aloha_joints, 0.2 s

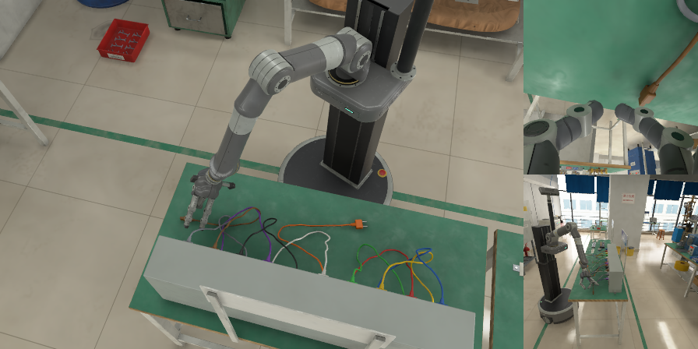R joints 7 58 -7 99 -103 15 42, 677 -227 849, 34 -39 -86, 75 66 0, 14, tips 0 -21 174, 30 121 160, 0 15 175, -30 123 159. Torso joints 877. Base. Camera 1091 554 2471, -35 -35 -87, -64 77 -5
[0.129, 1.018, -0.119, 1.735, -1.803, 0.270, 0.735, 0.09, 0.000, -0.021, 0.174, 0.030, 0.121, 0.160, 0.000, 0.015, 0.175, -0.030, 0.123, 0.159, 0.877, 0.000, 0.000, 0.000]

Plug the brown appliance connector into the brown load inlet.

[0.197, 1.056, -0.060, 1.696, -2.121, 0.285, 0.902, 0.16, 0.000, -0.025, 0.176, 0.030, 0.126, 0.156, 0.000, 0.023, 0.178, -0.030, 0.124, 0.156, 0.877, 0.000, 0.000, 0.000]
